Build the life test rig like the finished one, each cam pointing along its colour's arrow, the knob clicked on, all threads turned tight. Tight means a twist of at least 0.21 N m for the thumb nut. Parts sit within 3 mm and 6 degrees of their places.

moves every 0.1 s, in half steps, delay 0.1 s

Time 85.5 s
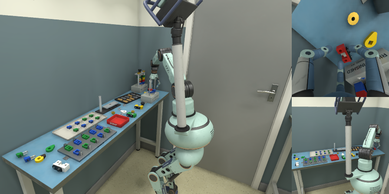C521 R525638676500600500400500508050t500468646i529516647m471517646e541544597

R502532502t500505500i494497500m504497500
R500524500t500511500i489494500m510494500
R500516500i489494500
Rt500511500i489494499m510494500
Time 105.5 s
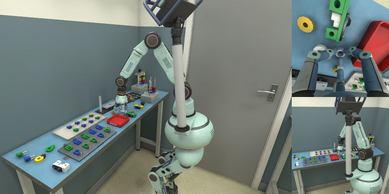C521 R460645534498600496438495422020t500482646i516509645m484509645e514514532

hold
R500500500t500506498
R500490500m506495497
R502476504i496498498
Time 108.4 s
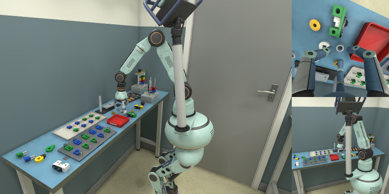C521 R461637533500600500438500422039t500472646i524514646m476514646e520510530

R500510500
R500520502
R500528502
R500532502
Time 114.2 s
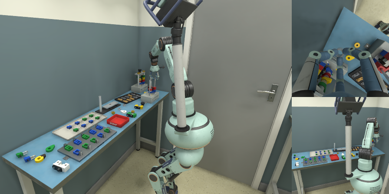C521 R529616668513597522457526414016t500485644i515507645m485507645e540522577

R500590498510500495500
R498586498510500495500
R500574498
R500554498506500498500
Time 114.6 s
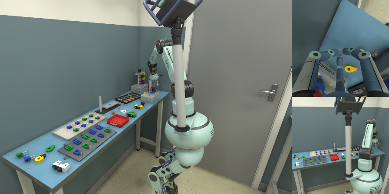C521 R529635668517594528458533415016t500485644i515507645m485507645e536528582

R500536498
R498522498
R500512500
R500506500
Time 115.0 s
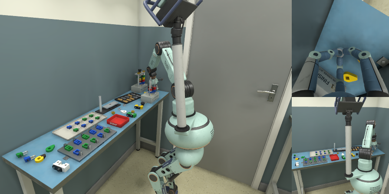C521 R529642668518594530458535416016t500485644i515507645m485507645e535530584

R500502500
hold
hold
R500502500
R500506500
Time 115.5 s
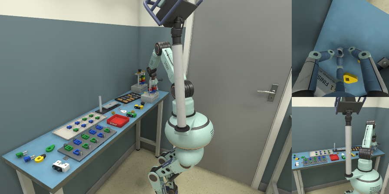C521 R529643668518594530458535416016t500485644i515507645m485507645e535530584

R500508500
R500510500
R500510500
R500508500
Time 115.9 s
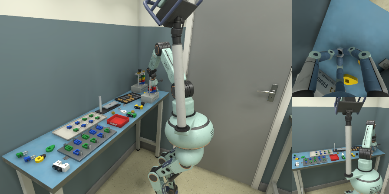C521 R529645668518594530458535416016t500485644i515507645m485507645e535531585

R500506500
R500506500
R500506500
R500500500
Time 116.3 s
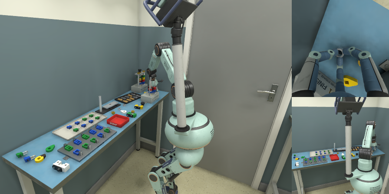C521 R529646668518594530458535416016t500485644i515507645m485506645e535532585

hold
hold
hold
hold
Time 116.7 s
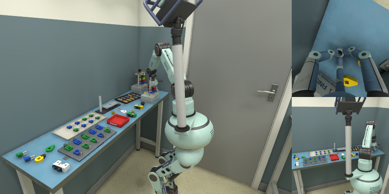C521 R529646668518594530458535416016t500485644i515507645m485506645e535532585

hold
Rt500508496i489496495m511496495
Rt500502499i497499499m503499499
Rt500498500i501501500m499501500
R500500498
Rt500499500
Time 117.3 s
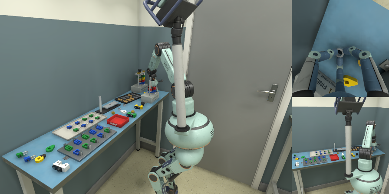C521 R529646668518594530458535416019t500483644i516507645m484507645e535531585

Rt500498500i502501500m498501500
Rt500497500i502501500m497501500
Rt500498500m498501500
Rt500497501i503502501m497503501
Rt500496502i503503501
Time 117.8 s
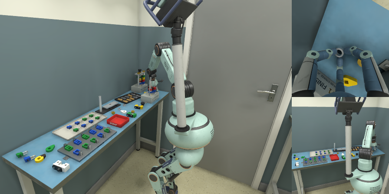C521 R528646668518594530458535416024t500481645i518509645m482508645e535531585

Rt500493502i505505501m495505501
R498498498t500494501m494505501
R498498498t500491500i508506500m490508501
R500494498t500494500i507504501m491507501
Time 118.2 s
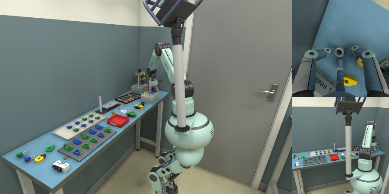C521 R528645668518594530458535416037t500473646i523513646m477512646e535531584

R500488498i504503500m491507501
R498480494m496503501
R495472492m501499500
R493464490
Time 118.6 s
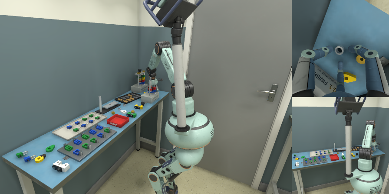C521 R528641667518594530458535416049t500469646i527516646m470518647e535529582

R498462494496502502500t500502500i498498500m505497499
R507474508481508511500m503498499
R513488519467512520500t500501500i500500501m501499500
R514496525460512525500t500504499i495497499m505497499
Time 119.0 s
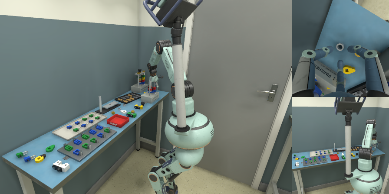C521 R528635667511598518452521415044t500471646i526515646m474515646e538529584

R512498521464512525500t500500501i499500500m500500501
R507504512479506516500t500504499i494497498m504497499
R502510502t500499501i501501501m499500501
R500508500t500499500
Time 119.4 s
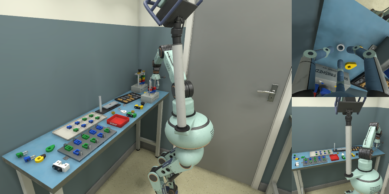C521 R530636669500600500447500415038t500473646i522513646m476514646e542536592

R500506500
hold
Ri501500500
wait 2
R500504500
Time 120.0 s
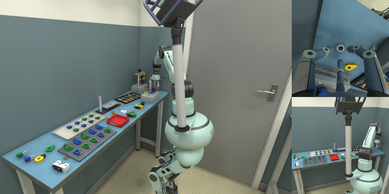C521 R530637669500600500447500415042t500471647i525514647m475514647e542537592

R500510500
R500520500
R500528500
R500532500
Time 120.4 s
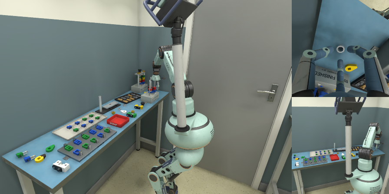C521 R530640669500600500447500415042t500471647i525514647m475514647e542538593

R500528500t500506500i494497500m506497500
R500522500t500512500i489494500m511494500
R500514500t500512500i489494500m511494500
R500506500t500503499i496497498m504498498
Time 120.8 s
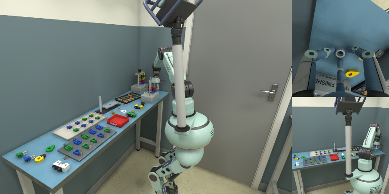C521 R530645669500600500447500415028t500479647i519511647m481511647e542540595

Rt500507497i489494495m511494495
Rt500513493i483490489m518490489
Rt500516492i480489488m520488488
Rm519489489
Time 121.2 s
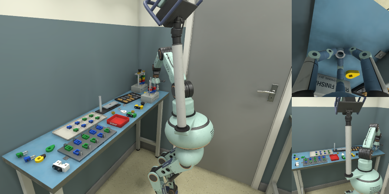C521 R530646669500600500447500415021t500482646i516509646m484509646e542541595

Rt500515493i481489489
R500498500
R500488500
R500472500
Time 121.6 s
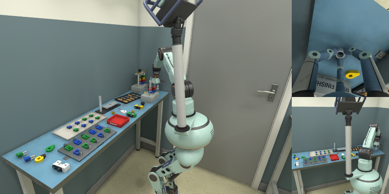C521 R530646669500600500447500415020t500482646i516509646m484509646e542540594

R498446498
R498422494500498500500
R497396486
R494380476498496500500
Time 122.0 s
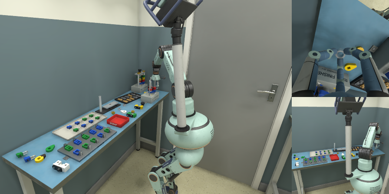C521 R529632668500600501447501415020t500482646i516509646m484509646e543532589

R489376463498496500500
R484380447500496500500
R479394429500496500500
R476406414498496498500
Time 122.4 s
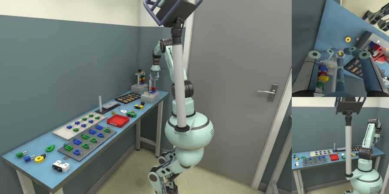C521 R527606659500600501450501414020t500482646i516509646m484509646e543518574

R472416400498496498500
R470430394498494500500
R470436392
R470440392498496500500
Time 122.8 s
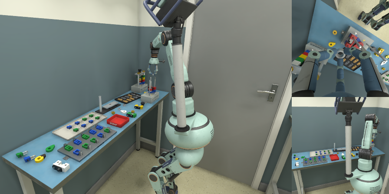C521 R521589637500600501453501412020t500482646i516509646m484509646e545506553

R473454406498496500500
R478474425
R489502459496498500500
R495522484
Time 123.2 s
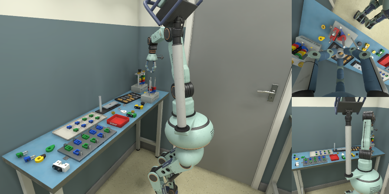C521 R516580619500600501455501411020t500482646i516509646m484509646e547501539

R498524498
R500518500
R500512500
R500508500
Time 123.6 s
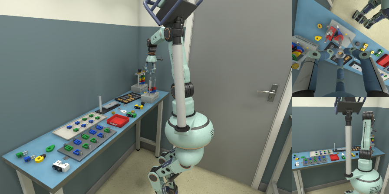C521 R516585618500600500455500411020t500482646i516509646m484509646e547502540

hold
R500500500
hold
Ri482488490
R500502500
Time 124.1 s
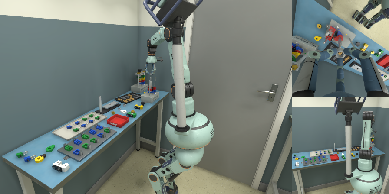C521 R516586618500600500455500411020t500482646i516509646m484509646e547502540

R500508500504500498500
R500514500
R500518500504500498500
R500524502504500498500
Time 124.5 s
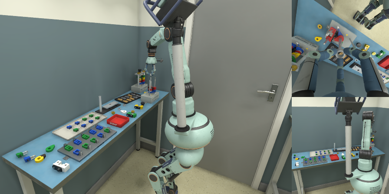C521 R516588618502600502455502411020t500482646i516509646m484509646e547502540

R500524502504500498500
R502524500
R500528498
R500534500
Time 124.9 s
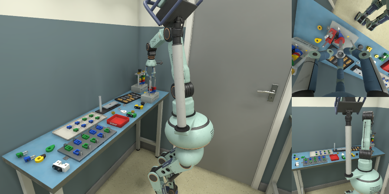C521 R516594618503600504455505411020t500482646i516509646m484509646e546502541

R500534500
R500528500
R500524500
R500528500
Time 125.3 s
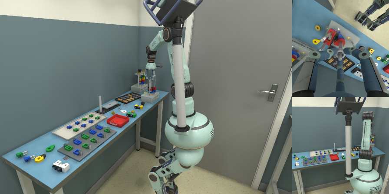C521 R516600618503600504455504411020t500482646i516509646m484509646e545503543

R500538500
R502550498
R502556500
R502554500
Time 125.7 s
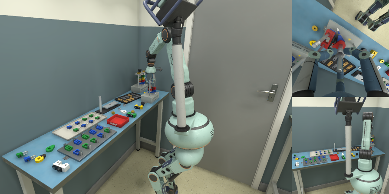C521 R516610618503600504455504411020t500482646i516508646m484509646e543504547

R502540500
R502524500
R502512500
hold
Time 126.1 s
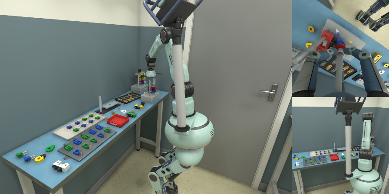C521 R516616619503600504455504411020t500482646i516508646m484509646e542506550

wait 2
Rt500508496i490495495m510494495
R502498500t500501500i499500500m501500500
Rt500498500i502501500m498501500
Rt500496500i504501500m497502500
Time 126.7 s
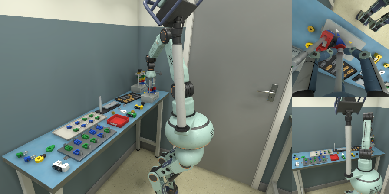C521 R516616619503600504455504411023t500481646i516510646m482509647e542506550

hold
hold
Ri501501500
Rt500499500i502502500m499501500
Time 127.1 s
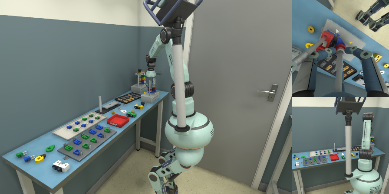C521 R516616619503600504455504411029t500477646i519510646m480511646e542506550

R500498500
Rt500498500m499501500
R500496500
R500496500t500499500
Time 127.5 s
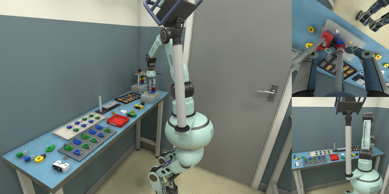C521 R516616618503600504455504411032t500476646i521512646m479512646e542506549

R500490500t500499501
R500480500t500500501
R500460500
R500436500
